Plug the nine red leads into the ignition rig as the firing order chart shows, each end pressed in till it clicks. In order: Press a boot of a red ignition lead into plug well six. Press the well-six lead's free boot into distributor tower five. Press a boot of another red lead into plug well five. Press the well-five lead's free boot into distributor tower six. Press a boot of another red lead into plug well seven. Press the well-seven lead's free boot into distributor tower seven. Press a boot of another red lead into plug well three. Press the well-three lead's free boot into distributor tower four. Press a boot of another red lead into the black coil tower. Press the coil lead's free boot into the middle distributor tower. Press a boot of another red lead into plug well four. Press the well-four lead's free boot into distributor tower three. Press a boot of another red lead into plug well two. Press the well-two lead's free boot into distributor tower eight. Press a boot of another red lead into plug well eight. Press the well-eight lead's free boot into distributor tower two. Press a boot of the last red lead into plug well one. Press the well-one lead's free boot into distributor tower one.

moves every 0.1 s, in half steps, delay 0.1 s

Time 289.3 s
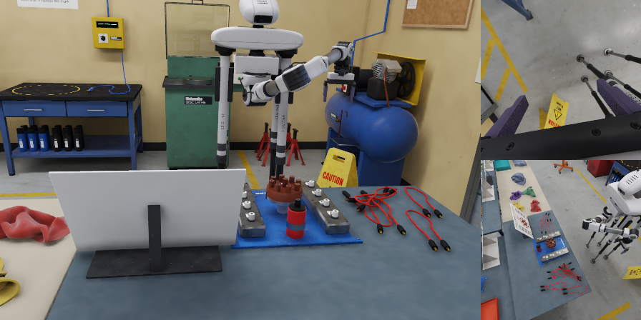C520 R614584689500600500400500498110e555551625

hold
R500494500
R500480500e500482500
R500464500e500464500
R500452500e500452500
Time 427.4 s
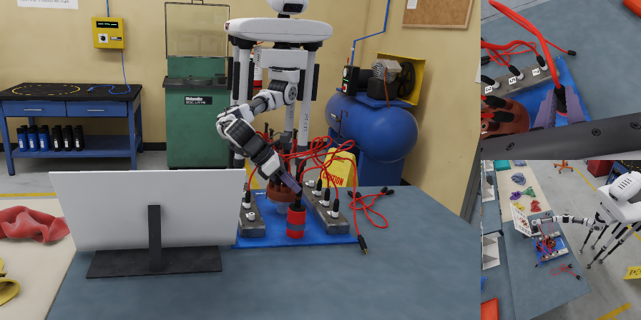C520 R545614500574567495497497400016e494589591

R504532500e500510502
R506528500e500504500
R504524500
R502510500
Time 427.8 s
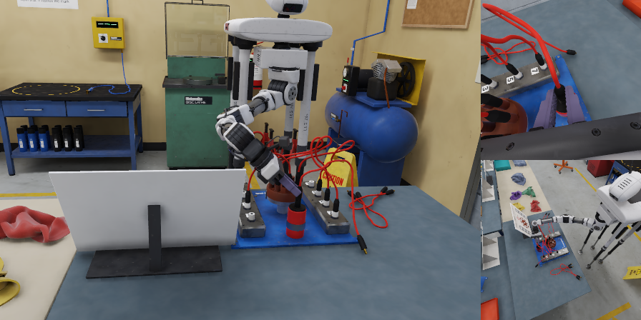C520 R545616500575566495497496400016e494590592

R500500500
R500498500
hold
hold
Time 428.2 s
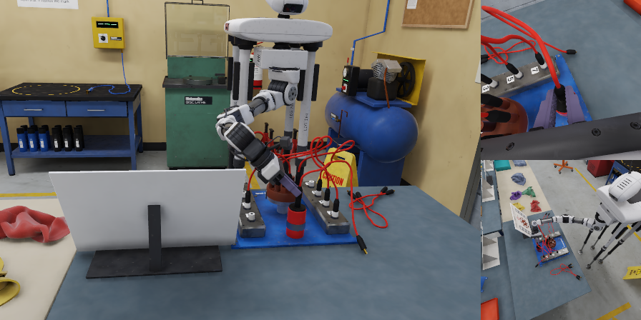C520 R546616500574567496497497400016e494589592

hold
hold
R500498500500500500510
R500498500500500500509
hold
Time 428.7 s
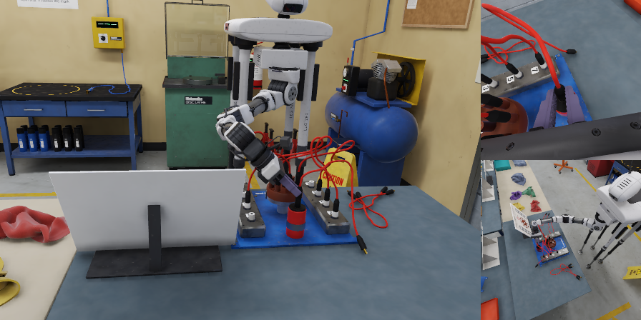C520 R546616500574567496497497400016e494589592

hold
R496496500
R474478500500498504500
R454454499501494512500
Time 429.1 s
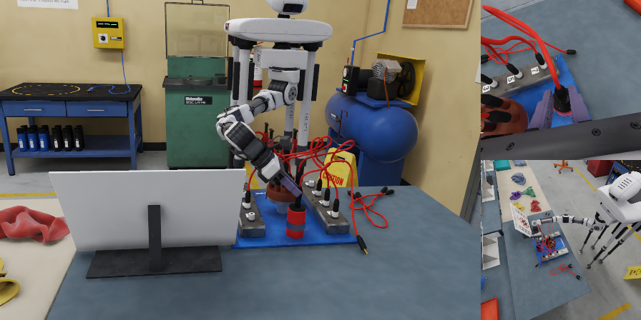C520 R545615500574567496497497400025e494589592

R450434497498482532500
R464424496493470549500
R509422489487458553500
R557428484485450549507
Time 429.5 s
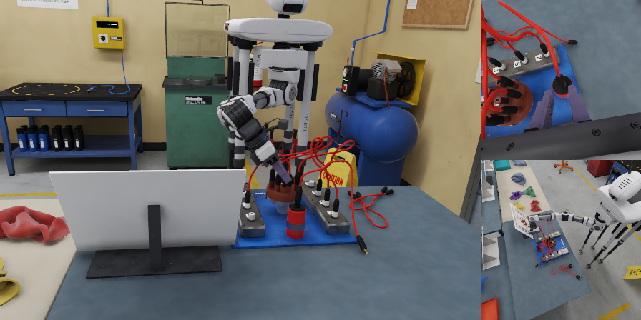C520 R537603499559580502509496401025e498575587

R597446478481444541500e615418452
R615466474478440536500
R622486472476438530500
R626502472476436524500
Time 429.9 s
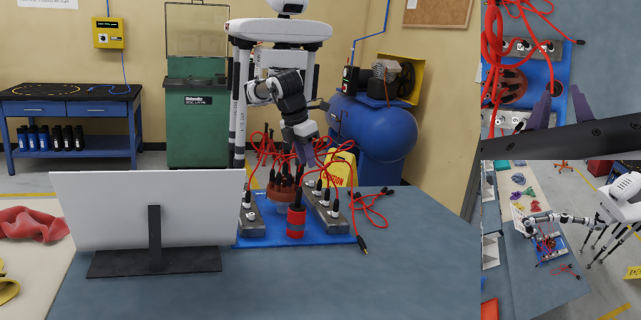C520 R553592495531595507548491413032e520558577

R624524472473436518500
R619548474473434514500
R599580477472432508500e530534494
R577606481472432504500
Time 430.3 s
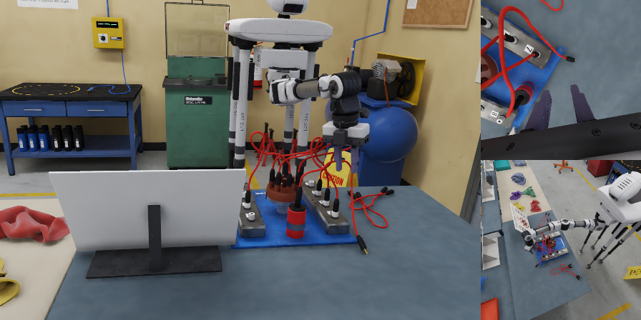C520 R578596490515599499583487446032e541557574

R549626489472432500500
R534632494474432496500
R516628497478438493500e446576508
R506618500482446493500e458570509
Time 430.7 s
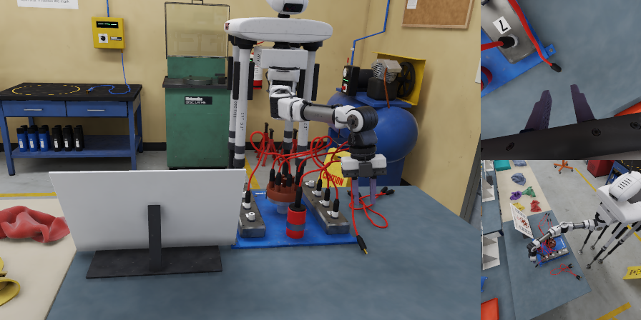C520 R591620487516598487598483494032e537571573

R500596502488464495500e472556508
R500570502494482496500e488538505
R500538500498494498500
R498514500
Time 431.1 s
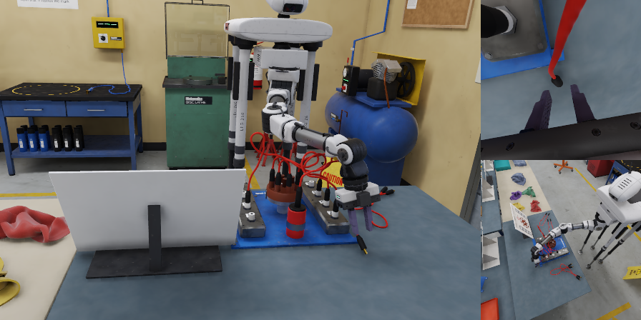C520 R592640487523596484595481524032e532582574

hold
hold
hold
hold
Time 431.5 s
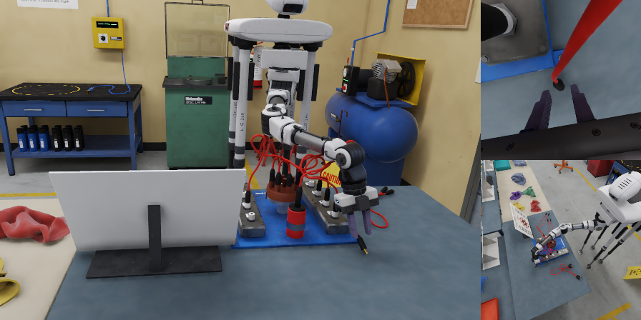C520 R591642487524596484595480524032e532583574

R502522500500498500500
R504540498498496500500
R506544498
R506532498500500498468
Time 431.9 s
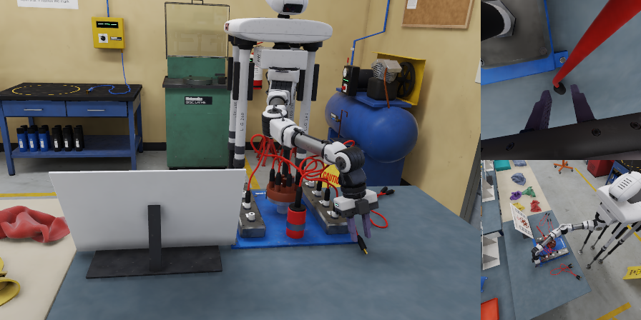C520 R592646487524596484595481525032e533585575

R504516498500500500500
hold
hold
hold
